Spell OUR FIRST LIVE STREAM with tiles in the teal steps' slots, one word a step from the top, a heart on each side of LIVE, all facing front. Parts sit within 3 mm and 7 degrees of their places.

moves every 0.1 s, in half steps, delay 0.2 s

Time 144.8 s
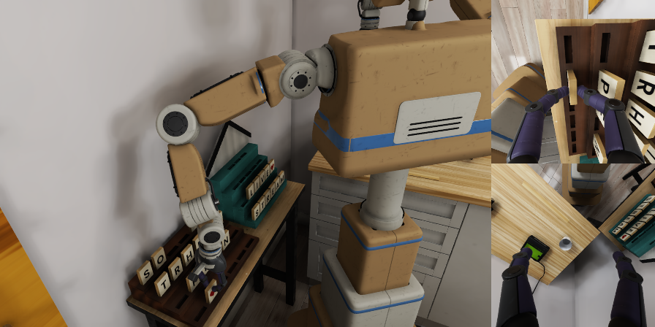C531 R604581551500600500402500481126t500426646i500574647e652508525 L465689408488599506412486545010t500513646i500487647e460571425

L503444501
L507438515
L513444532t500491497
L518450555
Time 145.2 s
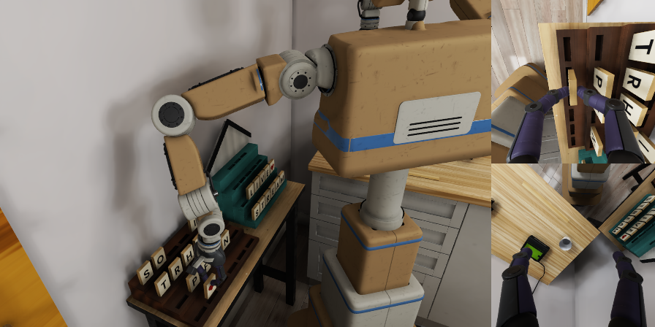C531 R604581551500600500402500481126t500426646i500574647e652508525 L465682408488599506412486545007t500512645i500488646e458563425

L522456569
L526460583
L530466590
L533472597
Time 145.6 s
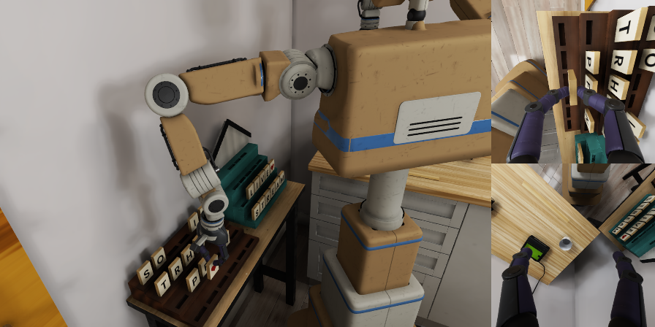C531 R604581551500600500402500481126t500426646i500574647e652508525 L468672418488599506412486545007t500512645i500488646e457551424

L534476606499500498500
L533480609499500498500
L536484610
L536490610
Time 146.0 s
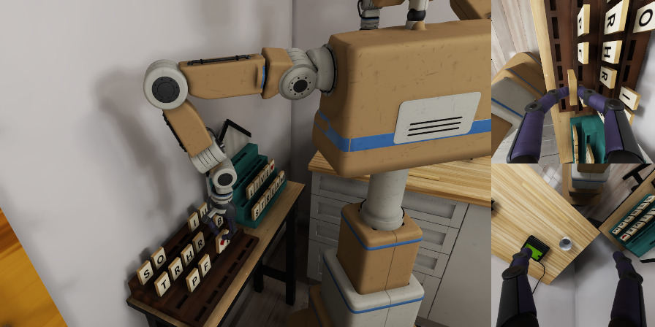C531 R604581551500600500402500481126t500426646i500574647e652508525 L474666439488599506412487545007t500512645i500488646e457546424

L535494612
L534498611
L533500609
L533504605497500499500
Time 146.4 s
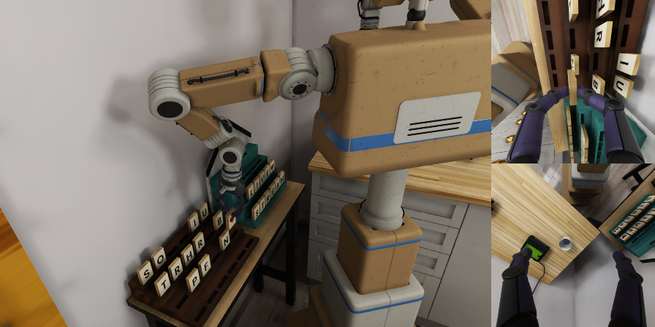C531 R604581551500600500402500481126t500426646i500574647e652508525 L480664462489599506412487545007t500512645i500488646e456556431

L532510596e520558589
L530514585
L526516576
L521518560
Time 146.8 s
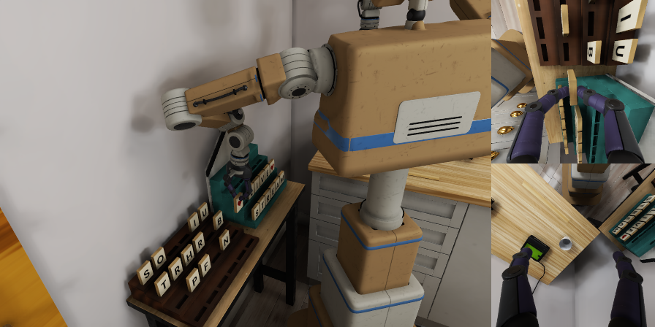C531 R604581551500600500402500481126t500426646i500574647e652508525 L486665484490599506412488545007t500512645i500488646e458570448

L517518546
L510510524
L506504506
hold
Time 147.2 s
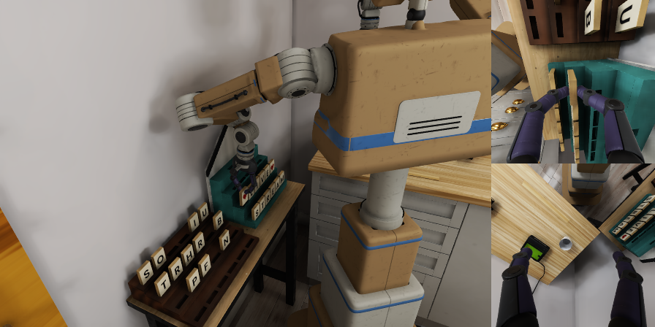C531 R604581551500600500402500481126t500426646i500574647e652508525 L489670497490599505412488545007t500512645i500488646e463577459

L502498496
hold
hold
hold
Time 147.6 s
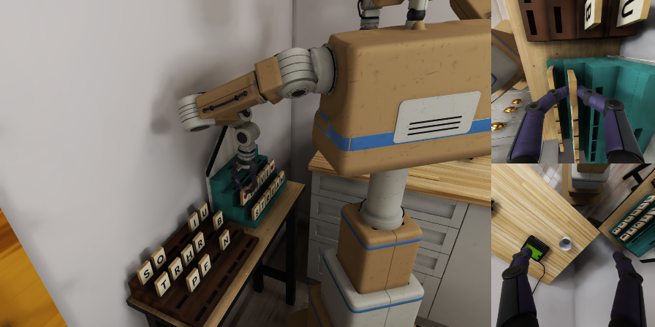C531 R604581551500600500402500481126t500426646i500574647e652508525 L490670498489599505412488546007t500512645i500488646e464578460

L502500499
L502502499
L502506499
L503508498
L503508498
L502508499
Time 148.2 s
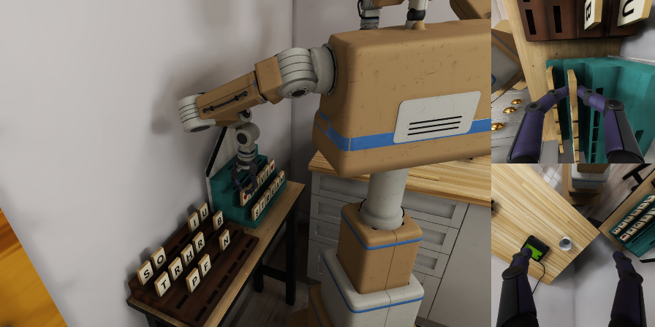C531 R604581551500600500402500481126t500426646i500574647e652508525 L490672499489599505412488546007t500512645i500488646e464578460

L502508499
L502508499
hold
hold
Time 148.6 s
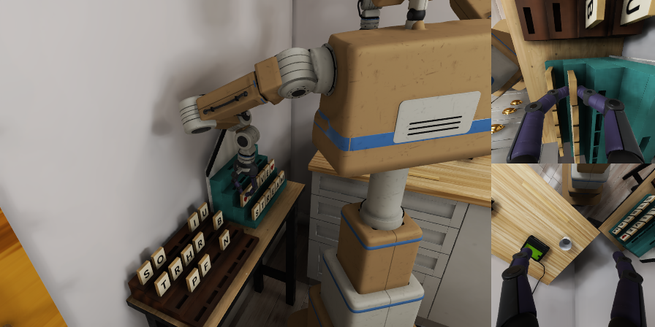C531 R604581551500600500402500481126t500426646i500574647e652508525 L490674499489599505412488546007t500512645i500488646e464579460

hold
Lt500495498i500507498
L503496498t500500499i500501500
Lt500502500i500498500
Lt500504500i500496500
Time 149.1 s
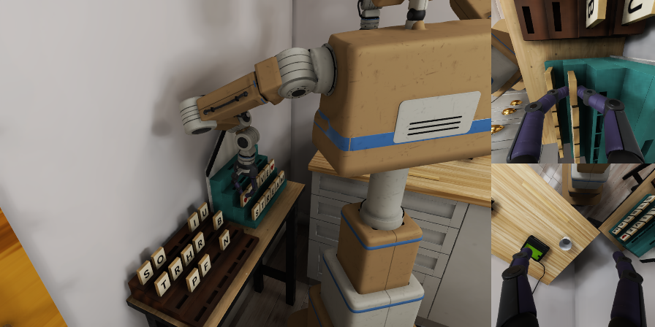C531 R604581551500600500402500481126t500426646i500574647e652508525 L490675499489599505412488546008t500512645i500488646e465580460

L502492499t500504500i500496499
L502486499i500497500
L502476499t500503500i500497500
L501466494i500498501
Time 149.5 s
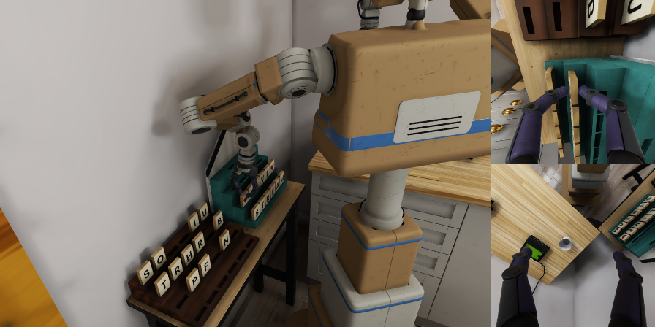C531 R604581551500600500402500481126t500426646i500574647e652508525 L490674499489599505412488546016t500517645i500484646e465580460

L494464483i500498501
L481468467t500501501
L468476449
L460482436
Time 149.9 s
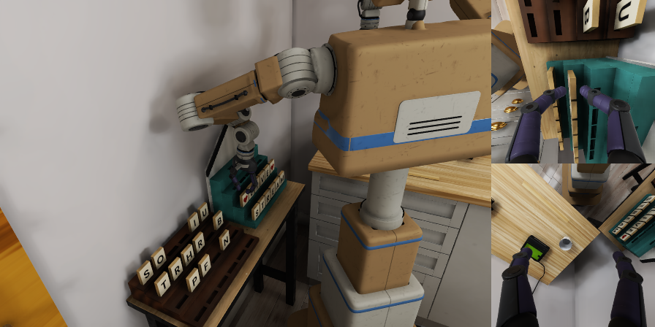C531 R604581551500600500402500481126t500426646i500574647e652508525 L489668497489599506412488545021t500519645i500482647e463577459

L452488424
L447492415
L441494410
L438498405
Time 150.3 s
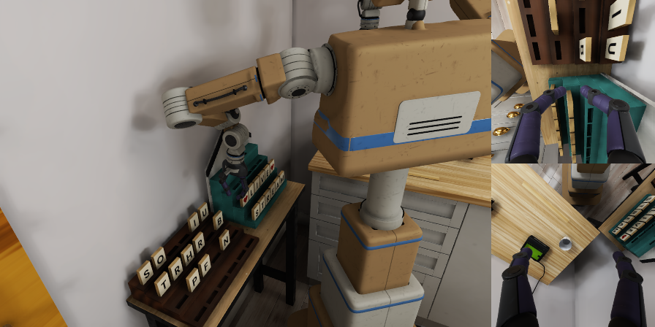C531 R604581551500600500402500481126t500426646i500574647e652508525 L480666483489599505412488545022t500520646i500481647e458569447

L437500403503500501500
L437502400
L434504399
L434506399
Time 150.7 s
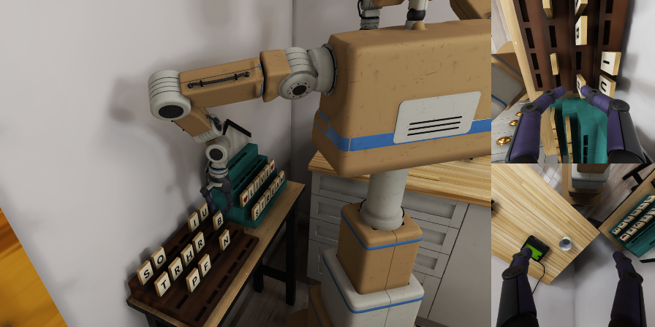C531 R604581551500600500402500481126t500426646i500574647e652508525 L467666464489599506412487545022t500520646i500481647e456554431

L436508401501500502500
L436508401
L438510405
L438510405
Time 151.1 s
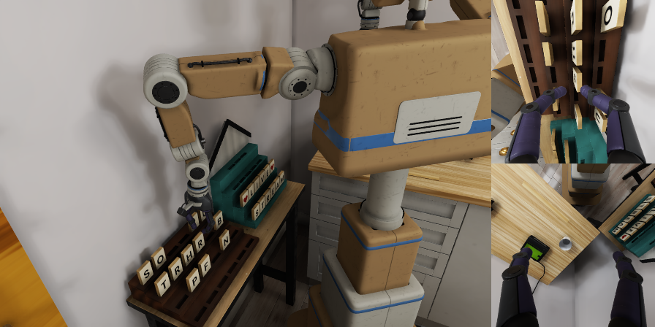C531 R604581551500600500402500481126t500426646i500574647e652508525 L454668443488599506412487545022t500520646i500481647e457544425

L441512407
L444510410
L450510420501500502500
L455510429
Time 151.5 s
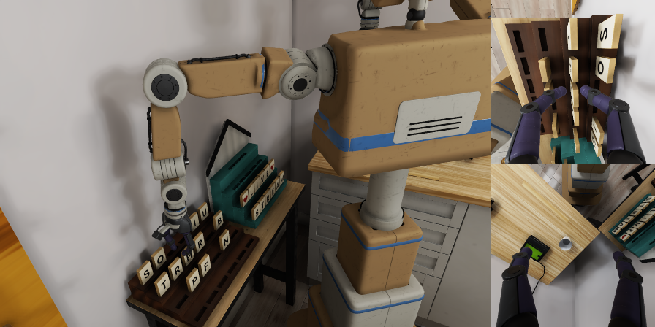C531 R604581551500600500402500481126t500426646i500574647e652508525 L441671424489599506412487545022t500520646i500481647e457545424

L464508442
L474506455
L487502475
L498502489
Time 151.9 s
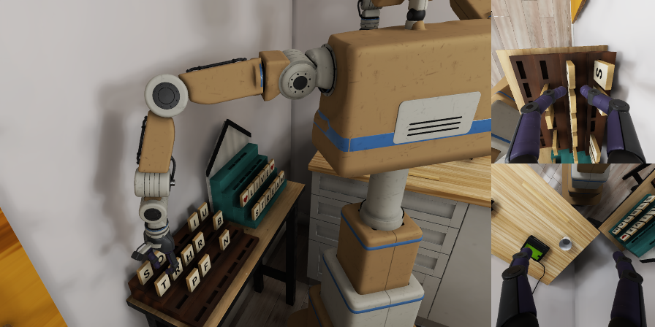C531 R604581551500600500402500481126t500426646i500574647e652508525 L432673411488599506412487546022t500520646i500481647e457552424

hold
hold
L503496501
hold
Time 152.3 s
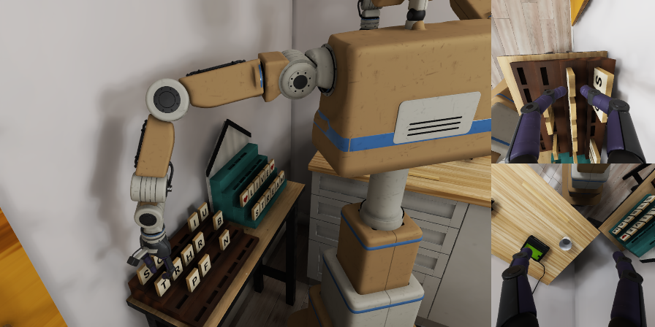C531 R604581551500600500402500481126t500426646i500574647e652508526 L431674409488599506412486545022t500520646i500481647e457555424

L502498499
L502506499
L503516498
L502524499
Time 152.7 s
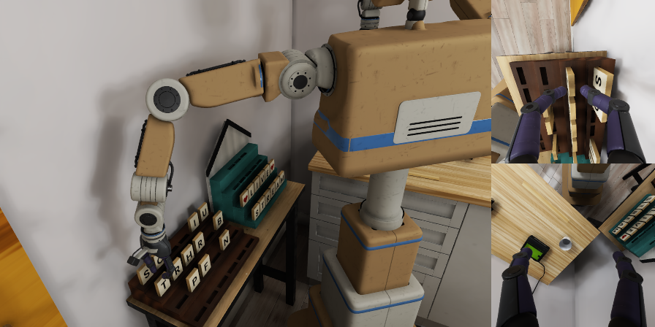C531 R604581551500600500402500481126t500426646i500574647e652508525 L431674409488599506412486545022t500520646i500481647e457555424

L502526499t500494500i500505500
L503518498
L503510498t500494500i500505500
Lt500494500i500506500
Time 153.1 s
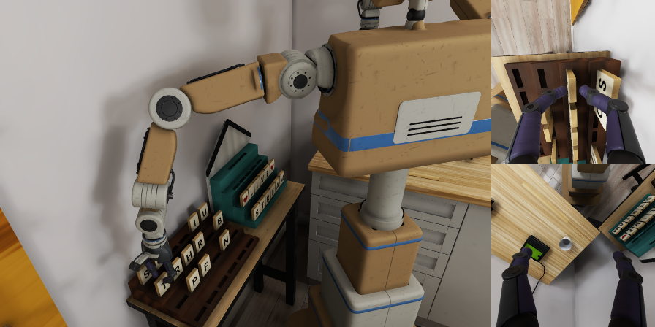C531 R604581551500600500402500481126t500426646i500574647e652508525 L431680409488599506412486545016t500517646i500483647e457560425

Lt500494500i500506500
Lt500497498i500504498
L502496499t500494496i500510495
L502486499t500490495i500516492
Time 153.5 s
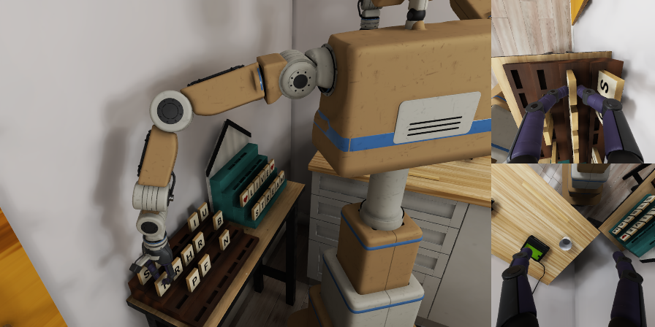C531 R604581551500600500402500481126t500426646i500574647e652508525 L431680409488599506412486545008t500512647i500487648e458562425

L503474498t500489495i500516492
L503456498i500516493
L503440498
L503424501
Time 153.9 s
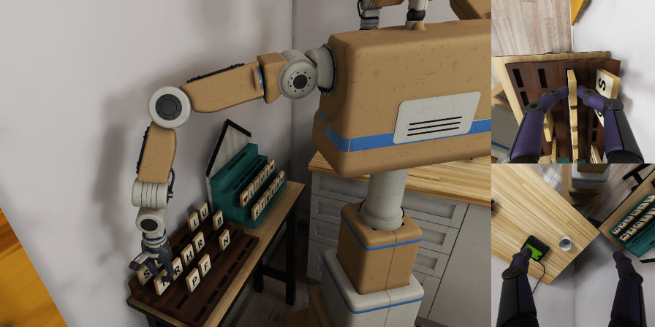C531 R604581551500600500402500481126t500426646i500574647e652508525 L431678409488599506412486545007t500511646i500488646e457559425

L506420506e504416488
L513420520e511410484
L523424537
L533434557
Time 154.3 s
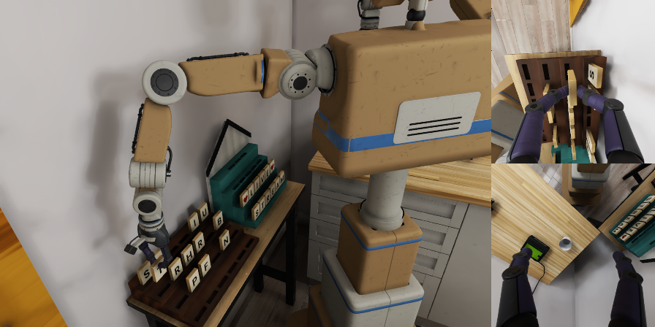C531 R604581551500600500402500481126t500426646i500574647e652508525 L431665409487599506412486545007t500511646i500488646e457545423

L544442574
L550454587
L552462595
L555470598
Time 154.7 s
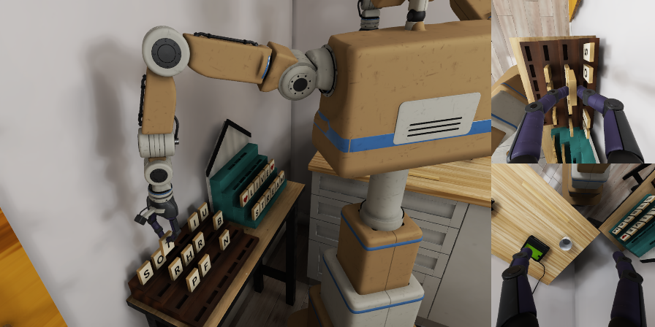C531 R604581551500600500402500481126t500426646i500574647e652508525 L438650423487599506412486545007t500511646i500488646e461528422

L558476600
L558482600
L559486605501500497500
L559492605
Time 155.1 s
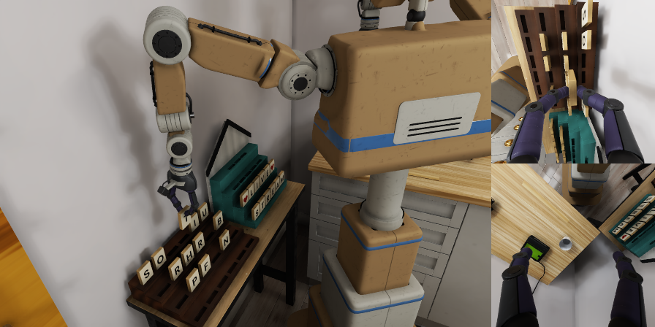C531 R604581551500600500402500481126t500426646i500574647e652508525 L448645443487599506412486545007t500511646i500488646e463521425

L559496602499500498500
L560498604
L556498600
L546498580
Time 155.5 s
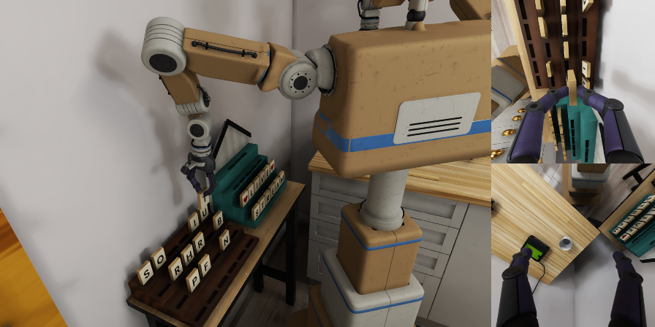C531 R604581551500600500402500481126t500426646i500574647e652508525 L460644465489599506412487545007t500511646i500488646e459527429

L534500559
L527500547e500610523
L528500544e506588539
L530500547e505550556
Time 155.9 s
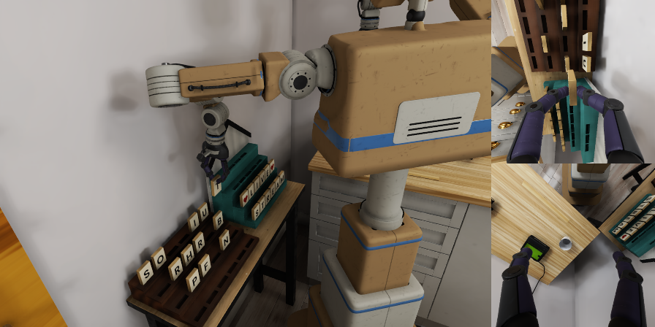C531 R604581551500600500402500481126t500426646i500574647e652508525 L468645481489599506412488545007t500511646i500488646e455550433

L530502547e504524563
L528500548e504510563
L527500547e506502562
L532500555500500500500e510504569
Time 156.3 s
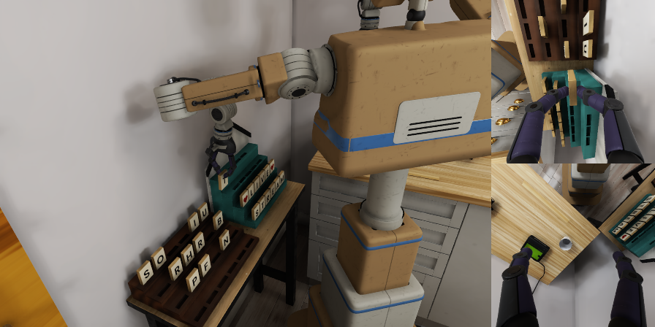C531 R604581551500600500402500481126t500426646i500574647e652508525 L473646491489599506412488546007t500511646i500488646e456562443

L544504578e522508595
L555506595e534502614
L560508604e544494619
L559510602e555490614
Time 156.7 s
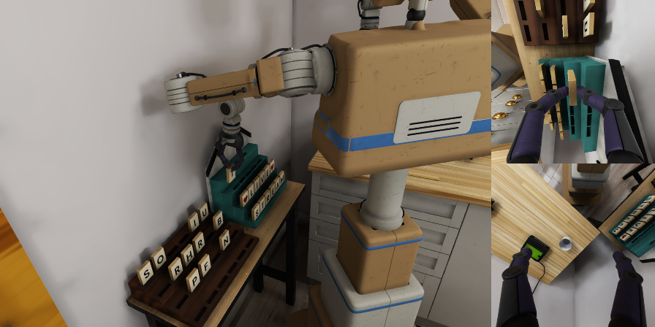C531 R604581551500600500402500481126t500426646i500574647e652508525 L480647505489599505412488546007t500511646i500488646e458563458

L558512600e562482605
L557512599e570476600
L558514600e580482594
L555516595
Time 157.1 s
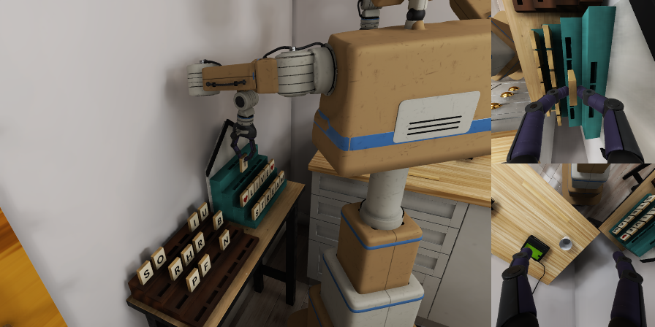C531 R604581551500600500402500481126t500426646i500574647e652508525 L491650527489599505412488546007t500511646i500488646e468561481

L552520590
L545522576
L538522561502500499500
L527518540
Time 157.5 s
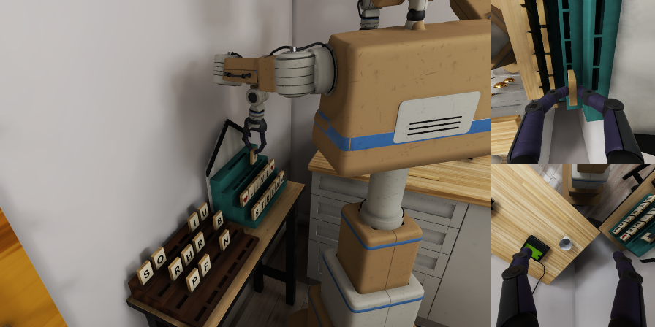C531 R604581551500600500402500481126t500426646i500574647e652508525 L501654546489599505412488545007t500511646i500488646e485560499

L515510517
L506502501
hold
L501498494
